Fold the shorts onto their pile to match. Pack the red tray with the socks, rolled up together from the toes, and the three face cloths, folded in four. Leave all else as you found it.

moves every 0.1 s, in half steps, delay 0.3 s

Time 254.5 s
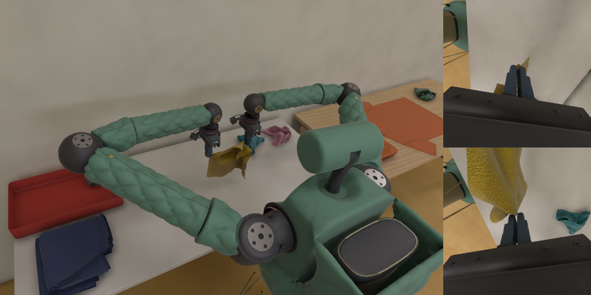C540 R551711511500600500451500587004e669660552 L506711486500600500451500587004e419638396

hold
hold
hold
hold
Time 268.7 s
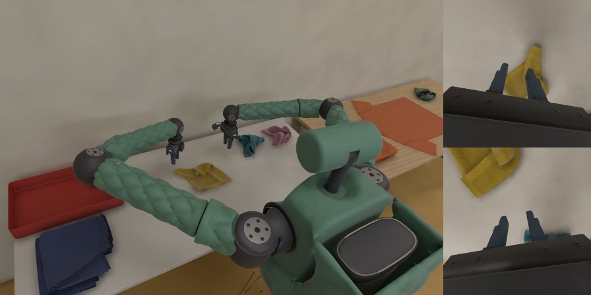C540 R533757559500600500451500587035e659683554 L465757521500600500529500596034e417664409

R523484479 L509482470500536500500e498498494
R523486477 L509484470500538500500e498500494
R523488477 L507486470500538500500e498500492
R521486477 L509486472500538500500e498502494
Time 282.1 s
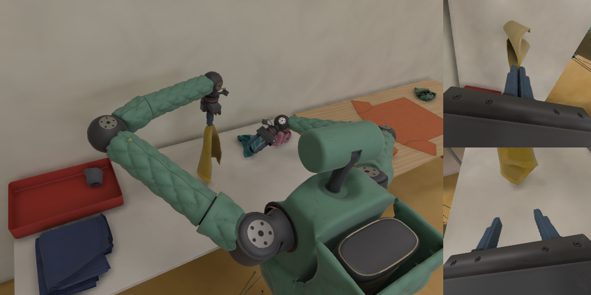C540 R565751550429558460451500587061e723702531 L506696522500600500549500413002e428640421

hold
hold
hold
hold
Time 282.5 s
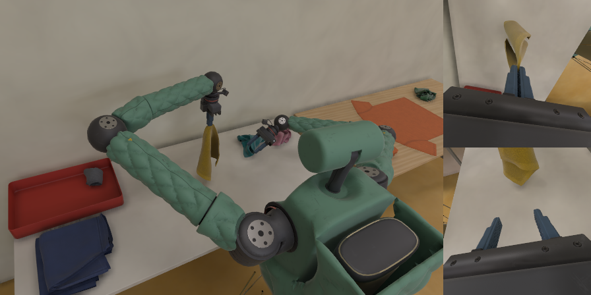C540 R565751550429558460451500587061e723702531 L506696522500600500549500413002e428640421

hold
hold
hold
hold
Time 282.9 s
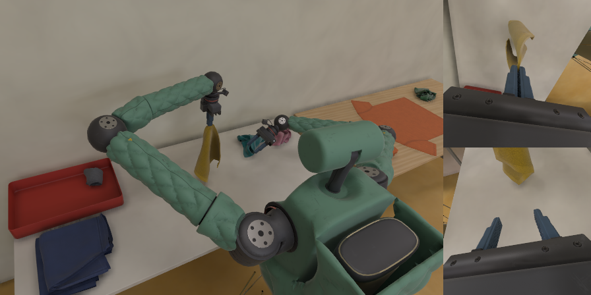C540 R565751550429558460451500587061e723702531 L506696522500600500549500413002e428640421

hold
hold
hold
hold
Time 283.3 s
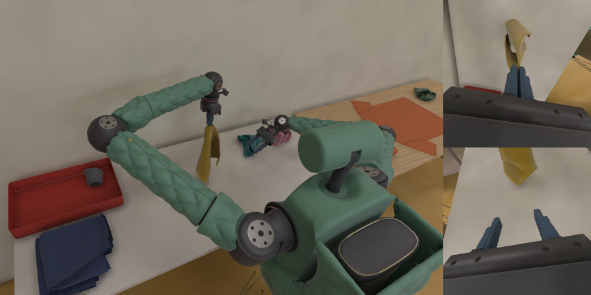C540 R565751550429558460451500587061e723702531 L506696522500600500549500413002e428640421

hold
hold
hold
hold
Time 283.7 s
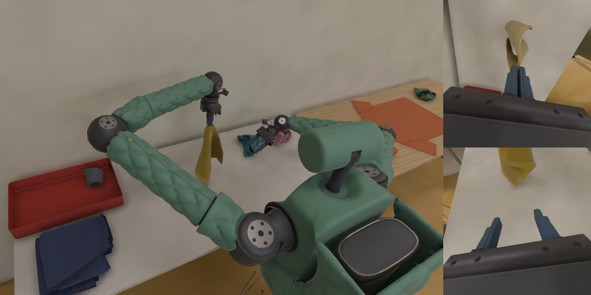C540 R565751550429558460451500587061e723702531 L506696522500600500549500413002e428640421

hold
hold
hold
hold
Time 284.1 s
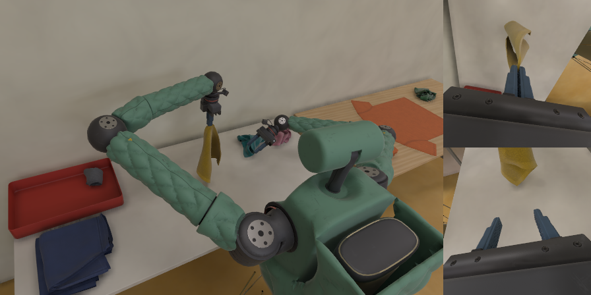C540 R565751550429558460451500587061e723702531 L506696522500600500549500413002e428640421

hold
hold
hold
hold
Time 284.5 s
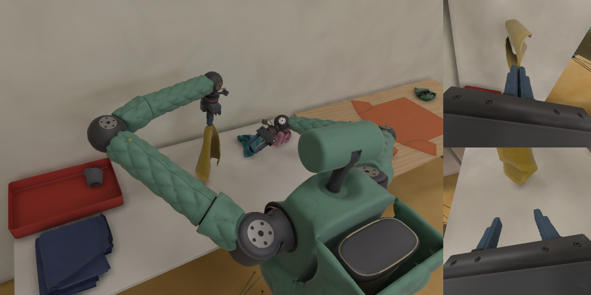C540 R565751550429558460451500587061e723702531 L506696522500600500549500413002e428640421

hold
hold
R492496500498500502500 L500496498500486500500
R486494504498500504497 L500494498500472500500
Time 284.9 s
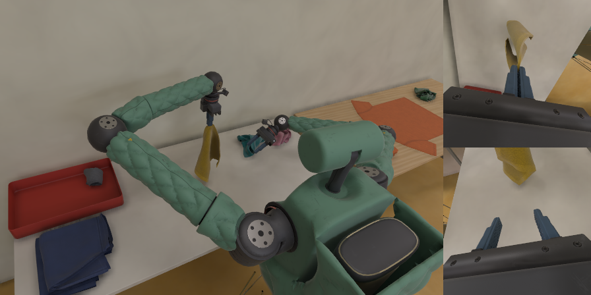C540 R565751550429558460451500587061e723702531 L506696522500600500549500413002e428640421

R482494504498500504500 L498494498500466500500
R484494504 L498494496500464500500
R484494504498500504500 L500494496500464500500e508490508
R484494504 L500494496500464500500
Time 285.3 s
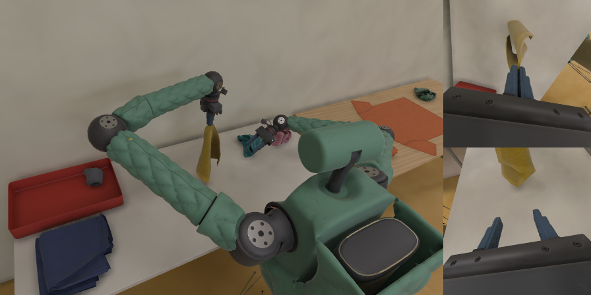C540 R563751551428556459451500587058e722703531 L506696522500600500560500420002e428640421

R484496504498500504500 L500494496500464500500
R482494502498500504500 L498496496500462500500
R482496502498500504500 L498496496500464500500
R482496502e478508511 L500496496500464500500
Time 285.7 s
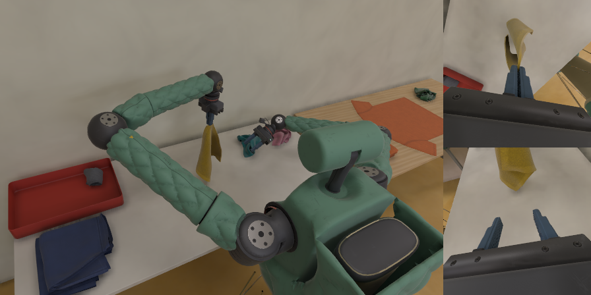C540 R560751552427554459451500587058e719705532 L506696522500600500578500438002e429637421

R484496502498502504500e476508511 L500496496500464500500
R484494500498500504497 L500494496500464500500
R484496500498500504500 L500496496500464500500
R482496500 L500496498502464500500e508494510
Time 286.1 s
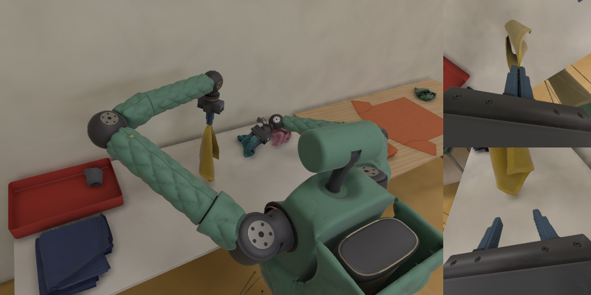C540 R556750553425551458451500587058e716706534 L506695522500600500592500461002e429636421

R484496500498500504500 L498498498502464500500
R484496500498500504500 L498496496500464500500
R484498498498500504500 L498498496500466500500
R482496498 L500496496500468500500e508494510
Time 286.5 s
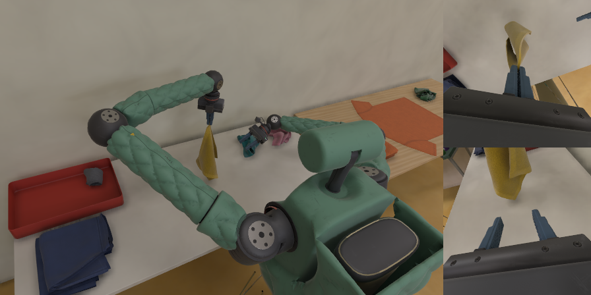C540 R553750553424549457451500587055e714707535 L506695523500600500599500486002e430633420

R482496498500500502500 L500498496500468500500
R482496498500500504500 L500496496500468500500
R484498498498502504500 L500498496500468500500
R482496498498502502497 L500498498500468500500
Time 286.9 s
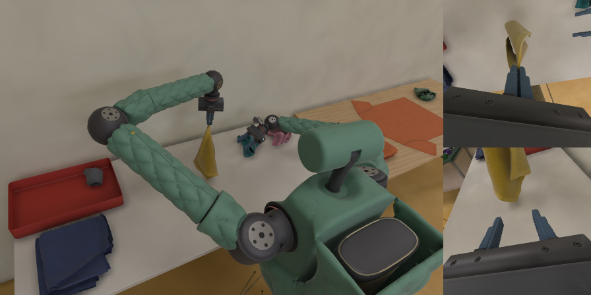C540 R549750554423546456451500587055e711709536 L506695522500600500599500511002e431631420

R482496496498500502500 L500498498500468500500e508496510
R482496496 L498498496500468500500
R484498496500500504500 L498498496502468500500
R482496496500500504500 L500498496502468500500
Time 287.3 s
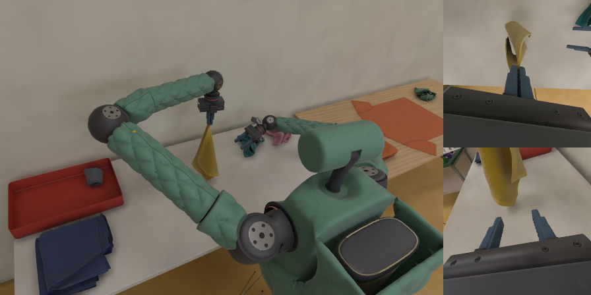C540 R546750554422544456452500587052e709711537 L506695522500600500594500533002e431630420

R482498494498500502500 L500500496500468500500e508496512
R482496494498500502500 L500500496500468500500
R482496494 L500500498500468500500
R482496494500500504500e478510507 L500498496500468500500
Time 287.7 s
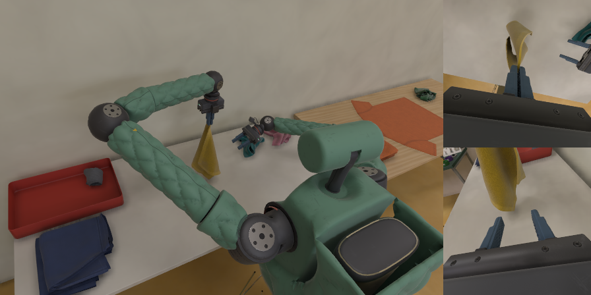C540 R542750554421542456451500587052e706713538 L506696522500600500584500554002e432628419

R482496494 L498498496500468500500
R482498494498500504500 L498500496500468498500
R480498493 L498502496500468498500e508498512
R482498494498500502500 L498502498500470500500
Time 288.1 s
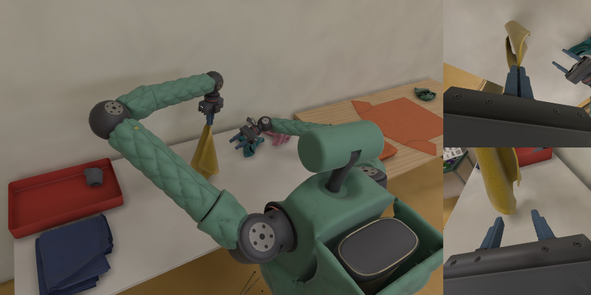C540 R539750553420540455451500587052e703714539 L506696522500600500569500572002e433625419

R488494494 L500498498502482500500
hold
L500496496500498500500
hold
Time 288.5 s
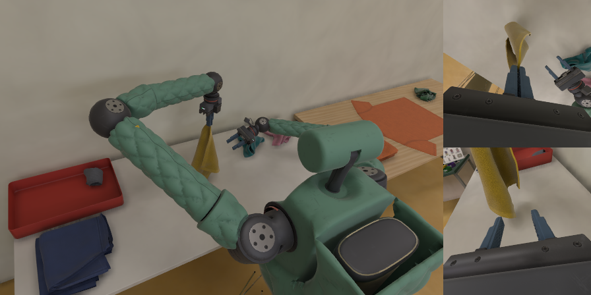C540 R535750552419538454451500587052e700716539 L506697523500600500552500585002e434623419

hold
hold
hold
L498496496
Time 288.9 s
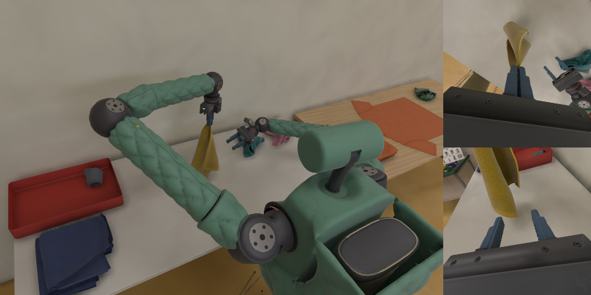C540 R535750552419538455451500587052e700716539 L506697523500600500551500586002e434623419

hold
hold
hold
hold
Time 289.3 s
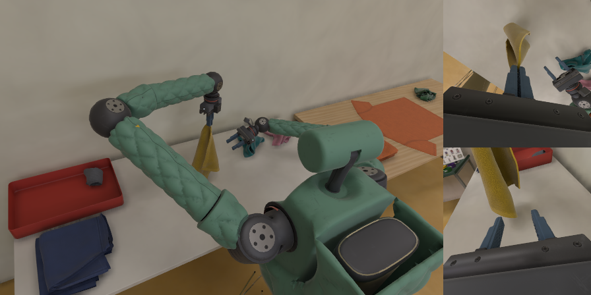C540 R535750552419538455451500587052e700716539 L506697523500600500551500586002e434623419

hold
hold
hold
hold
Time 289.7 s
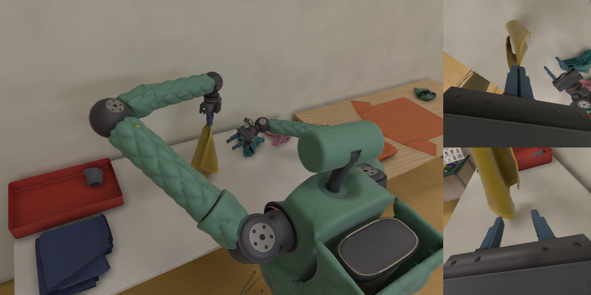C540 R535750552419538455451500587052e700716539 L506697522500600500551500586002e434623419

hold
hold
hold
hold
